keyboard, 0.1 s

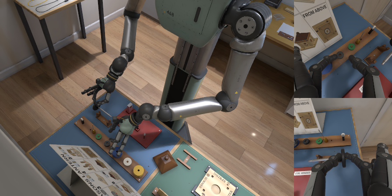R -176 949 672, -47 67 -57, -77 0 64, 3, tips 0 -11 144, 23 90 140, 0 10 146, -23 85 142. L -82 954 489, -67 73 -13, -15 4 99, 29, tips 0 24 145, 23 -103 129, 0 -22 147, -23 -103 129. Base. Camera 1847, 8 79 60, 100 -9 0

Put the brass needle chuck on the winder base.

R> d10 w17 x3 index 0 -1 1 ring 0 -1 1 L> a17 f6 w12 e3 j1
